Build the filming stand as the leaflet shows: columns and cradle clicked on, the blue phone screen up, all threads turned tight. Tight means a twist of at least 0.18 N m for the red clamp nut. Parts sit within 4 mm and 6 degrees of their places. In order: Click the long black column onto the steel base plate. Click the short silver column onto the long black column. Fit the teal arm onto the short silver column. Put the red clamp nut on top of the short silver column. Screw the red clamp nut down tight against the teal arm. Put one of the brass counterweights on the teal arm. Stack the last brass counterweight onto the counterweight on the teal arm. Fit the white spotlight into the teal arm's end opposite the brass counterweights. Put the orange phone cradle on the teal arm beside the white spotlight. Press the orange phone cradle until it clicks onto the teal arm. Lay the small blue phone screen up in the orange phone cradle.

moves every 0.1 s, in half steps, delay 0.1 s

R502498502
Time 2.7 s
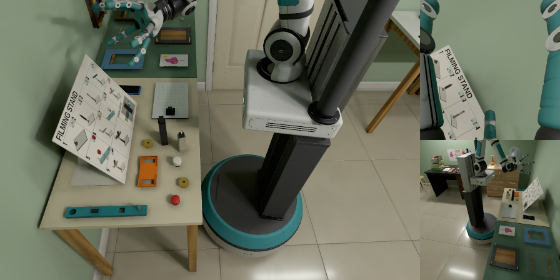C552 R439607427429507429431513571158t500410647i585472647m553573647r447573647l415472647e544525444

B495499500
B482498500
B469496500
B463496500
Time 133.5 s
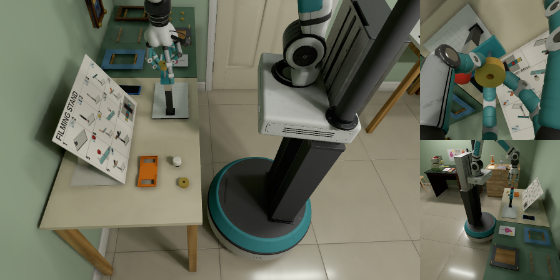C552 R467645446500600500400500494031t500478646i589471646m514519646r485519646l409470645e552526434

R502500502
R502504502502500500500
R502506502504500500500
R502508502504500502500
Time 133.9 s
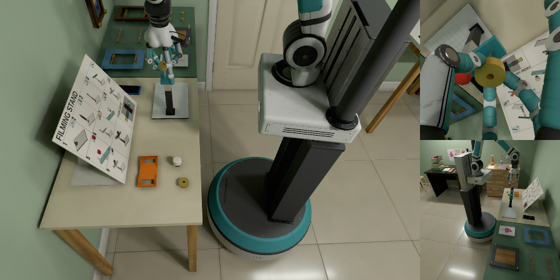C552 R467646446500600501400500494031t500478646i589471646m514519646r486519646l409470645e551526434

R502508502
R502508502
R502508502
R502508502
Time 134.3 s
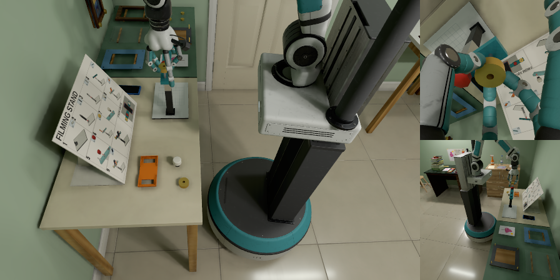C552 R467648446500600503400500494031t500478646i589471646m514519646r486519646l409470645e550526434

R502508502
R502508502
R502508502
R502508502
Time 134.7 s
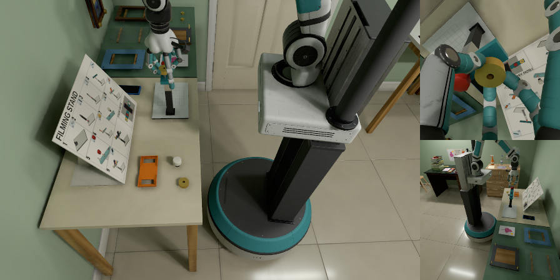C552 R467650446499600502400500494031t500478646i589471646m514519646r486519646l409470645e549527434

R504508502
R504508502
R502508500
R502508500
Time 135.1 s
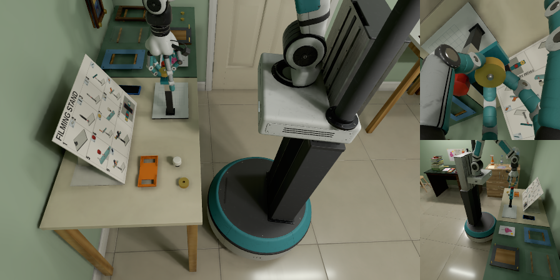C552 R467653446499600502400500494031t500478646i589471646m514519646r486519646l409470645e547527434

R502508502
R504508502
R504508502
R502508502
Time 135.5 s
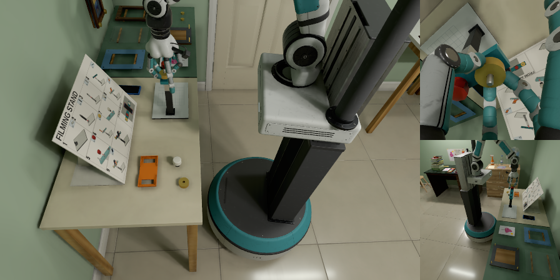C552 R467655446499600502400500494031t500478646i589471646m514519646r486519646l409470645e546528434

R502508502
R502508502
R502508500
R502508500
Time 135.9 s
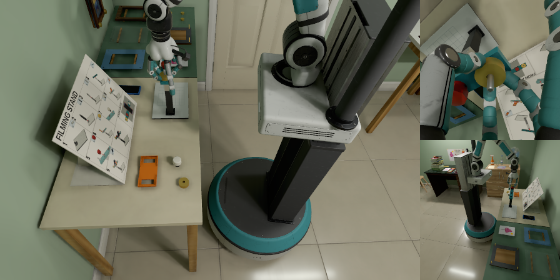C552 R467657446499600502400499494031t500478646i589471646m514519646r485519646l409470645e545528435

R502498502
hold
hold
hold
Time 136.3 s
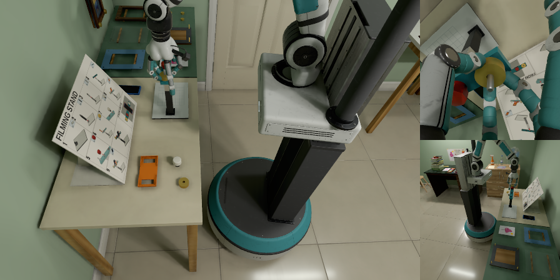C552 R467656446499600502400500494031t500478646i589471646m514519646r486519646l409470645e545528435

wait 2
R502498500t500514493m491490494r510489493
R502496500t500505498m497497498r503496498
Rt500499500m500501500r499500500
R502496502
R504494502m500500499r500500499
R504490502t500500499m500500499r500501499
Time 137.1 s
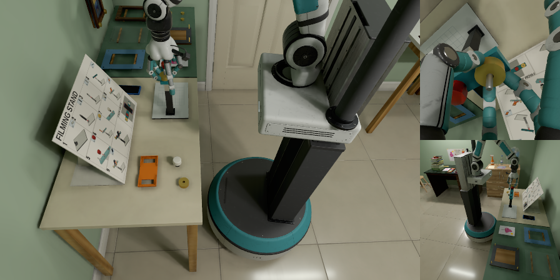C552 R467656446499600502400500494035t500476646i589471646m515520646r484520646l409470645e545528434

R502474502t500498500m502502500r499503500
R504456496t500492500i508498496m504506500r496506500l493498496
R512456469500500506500t500489501i513496492m506509501r495508501l487496492
R520472439499498514500t500488500i516495489m507509500r494508500l487496492
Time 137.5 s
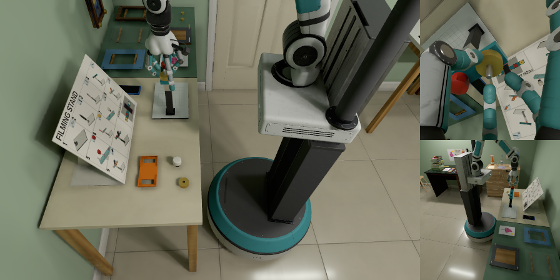C552 R468649443498600503400498494047t500469646i595469642m518525646r481526646l403468641e551526433

R527504420497496522500i515495489m505506500l489497492
R528534414498496526500m503503500r498503500l492498493
R528552414496496526500t500499500i507498494l493498494
R527558418492494525500l492497493
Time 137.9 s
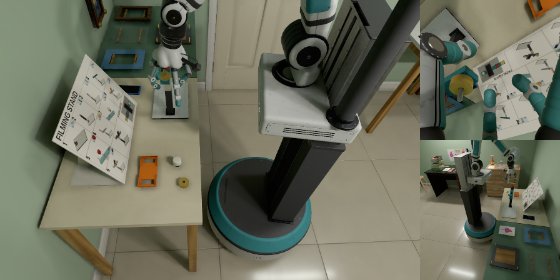C552 R473654425480598501402480492062t500461646i610464632m523531646r477531646l393465635e560524429

R525564422489494521500i503499498
R523566424489494515500l497499497
R521568424492494503500
R521568424495494492500
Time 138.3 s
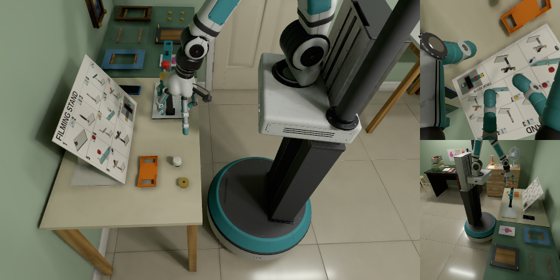C552 R477666410470595495405470490062t500461646i613463629m523531646r477531646l388464630e556525427

R519570425499494482500
R519570427502494476500
R517572427504494474500l497499497
R519572429506496476500
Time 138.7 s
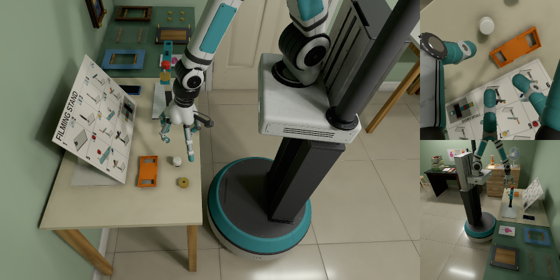C552 R481684392486599495402486485062t500461646i613463629m523531646r477531646l389464631e537533414

R520574433507496480500
R518574435505496484500
R516572441503496490500
R515566451502498494500
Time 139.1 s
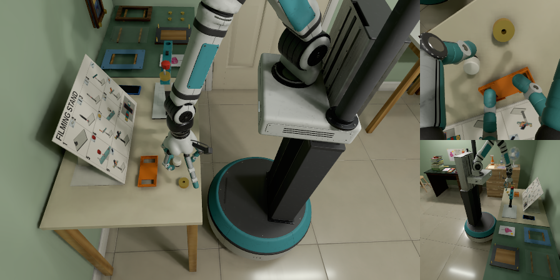C552 R485700378499600500402499482062t500461646i613463629m523531646r477531646l388464630e524545400

R512554467
R509538479
R503520492
hold
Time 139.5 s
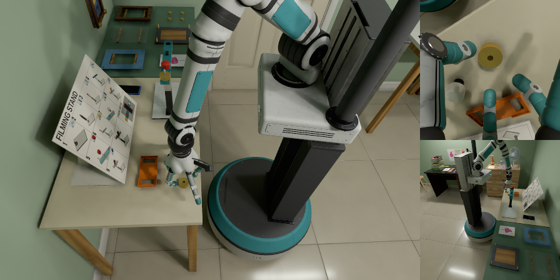C552 R487709372500600500402500482062t500461646i613463629m523531646r477531646l388464630e520553394

R502498502
hold
R502500502t500501500m499500500r501499500l499500499
R502516502t500504500m497497500r503496500
R502530502500498500500
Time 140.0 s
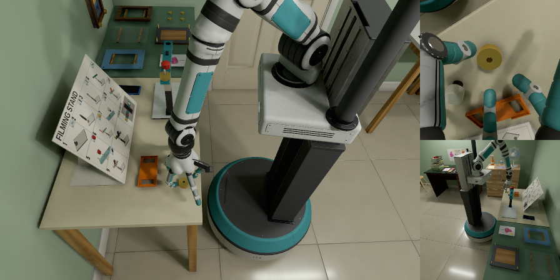C552 R487710372500600500402500482061t500462646i613463629m523531646r478531646l388464630e519554394

R500536502t500504500r503496500
R500532502t500504500m498497500r503496500
R502524504t500504500m498497500r503496500
R502516502t500504500r503496500
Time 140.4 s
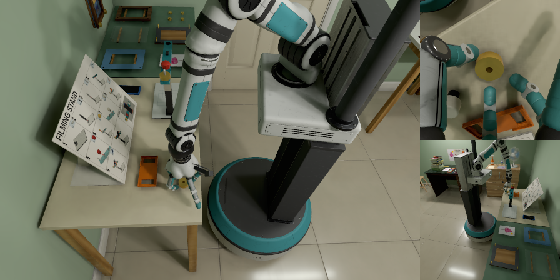C552 R487717372500600500402501481051t500466646i613463629m520528646r481526646l389464631e516558392

R502508502t500504500m498497500r503496500
Rt500504500m498497500r503496500
Rt500504500r503496500
Rt500504500m498497500r503496500
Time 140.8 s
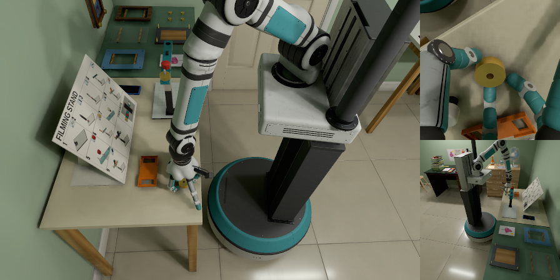C552 R487719373500600500402500481040t500472646i613463629m517524646r485521647l389464631e515560391

Rt500504501m498497501r503496500
Rt500504501m498497501r500500499
Rt500499500m497496500r500501500
Rm498497499
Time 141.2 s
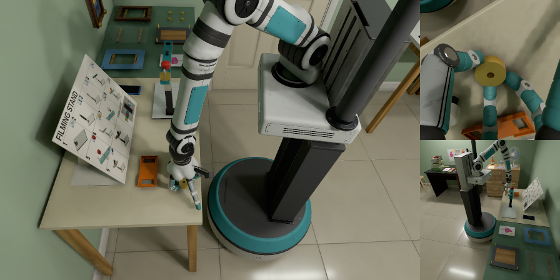C552 R487719373500600500402500481034t500476647i613463629m516522647r486519647l389464631e515560391

Rt500510496i498501502m496494497r505493497l499500499
Rt500517493i494502505m493490494r509488494l503501502
R502494502t500513494i494502505m494492495r506491495l506502505
R502474502t500513493i494502505m493490494r507489494l506502505
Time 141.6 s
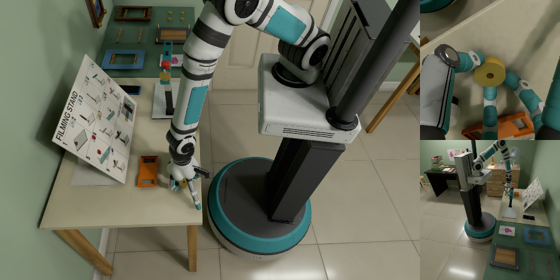C552 R487719373500600500402500481031t500477647i611464631m514520646r487519647l391465633e515560391

R500450504t500515492i494502505m492489493r508488493l504501503
R499426512498500502500i494502505l502500502
R498410524496502504500t500517491i494502504m492488493r510487492
R495404538495504508500t500519490i494502504m491487492r511485491l501500500
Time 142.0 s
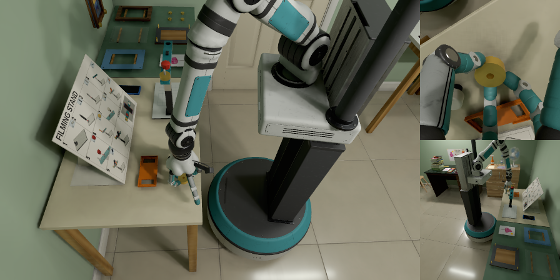C552 R486708374499600499402499481031t500477646i602467638m514520646r487519646l400467640e522549398

R493406549495504510500t500520489i494502504m489485491r512484490l502501501
R492410557493504514500t500521488i494502504r512484489l504501502
R490412561491504521500l505502503
R488416565492504525500l505502503
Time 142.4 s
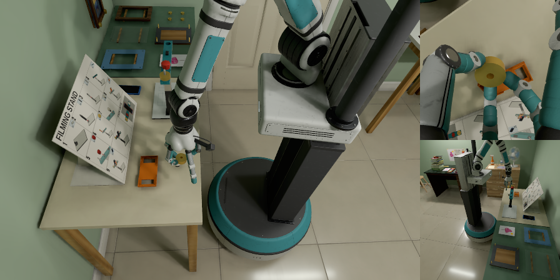C552 R484688384490599494402489484030t500478646i595469643m514519646r487518646l403468641e536534412

R489418569494504524500i499500500l505502503
R487422571497506520500
R485424573501506514500
R483426573503504508500i498501501
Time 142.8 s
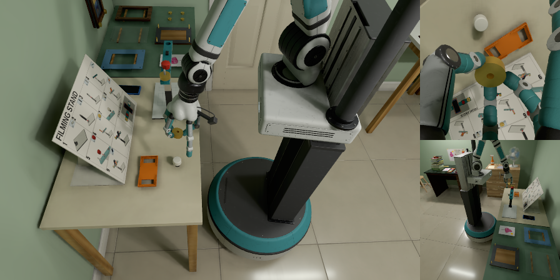C552 R480671399473596491405472489030t500478646i593470643m514519646r487518646l408470644e553526424

R483426575504504504500
R481428577508506495500
R477432580509506487500i498501501r513484489l501500500
R473434582509506481500
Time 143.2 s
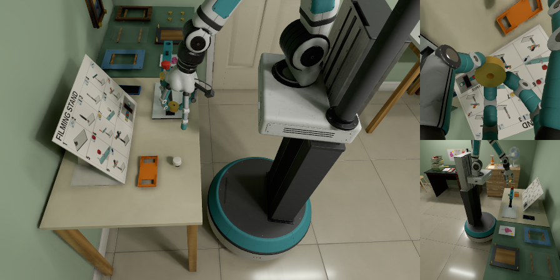C552 R477656415473596495404473491030t500478646i592470644m514519646r487518646l408470644e565523429

R473438584507506478500
R474442588506504472500i498500500m488486491l502501501
R472448590504504470500
R472466586502504476500
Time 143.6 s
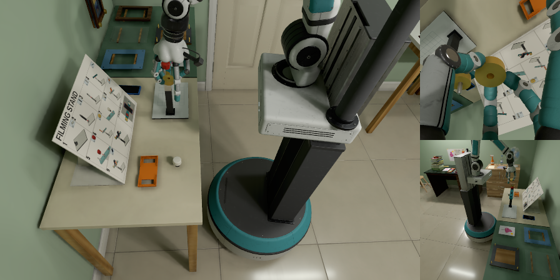C552 R472643433490600499401490493030t500478646i589471645m514519646r488519646l410471645e561524431

R475488578501502484500
R485514551
R495528522
R502522504
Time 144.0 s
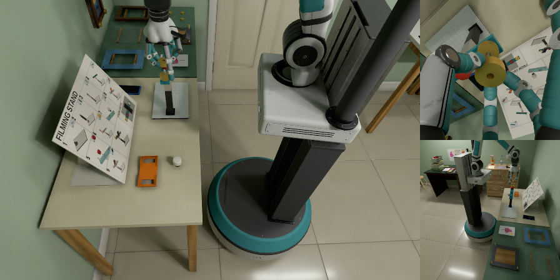C552 R467643446500600499400500494030t500478646i589471645m514520646r488519646l411471645e552526434

hold
R502500500
hold
hold
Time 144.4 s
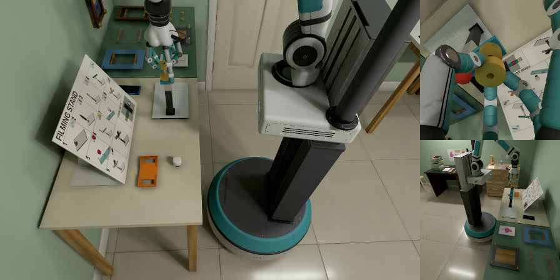C552 R467645446500600500400500494030t500478646i589471645m514520646r488519646l411471645e551526434

hold
R502500502
R500504502502500500500
R500508502504500500500
R500508502504500500500
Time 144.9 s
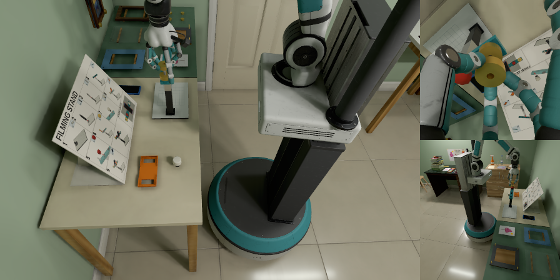C552 R467646446500600501400500495030t500478646i589471645m514520646r488519646l411471645e550526434

R502508502
R502508502
R504508502
R502506502
